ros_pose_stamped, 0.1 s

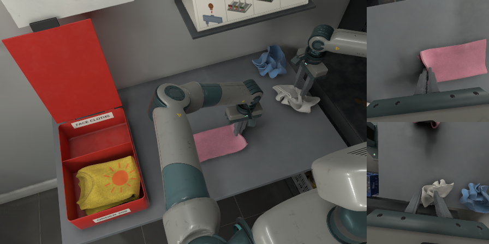R 626 -359 151, 0 0 -100, 100 1 0, 39. L 578 -80 40, 1 7 -100, 5 100 7, 4. Base. Camera 1 270 1126, 54 -12 -83, -30 -95 -6
right_pose: {position: {x: 0.6264, y: -0.3589, z: 0.1513}, orientation: {x: -0.704, y: -0.710, z: -0.001, w: 0.002}}
right_gripper: {position: 0.0388}
left_pose: {position: {x: 0.5783, y: -0.0802, z: 0.0402}, orientation: {x: 0.023, y: 0.999, z: 0.033, w: 0.005}}
left_gripper: {position: 0.0044}
base: {forward: 0.0000, left: 0.0000, turn_left: 0.000}

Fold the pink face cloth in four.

right_pose: {position: {x: 0.6257, y: -0.3586, z: 0.1518}, orientation: {x: -0.705, y: -0.710, z: -0.001, w: 0.001}}
left_pose: {position: {x: 0.5776, y: -0.0606, z: 0.0666}, orientation: {x: 0.024, y: 1.000, z: 0.010, w: 0.003}}
left_gripper: {position: 0.0000}
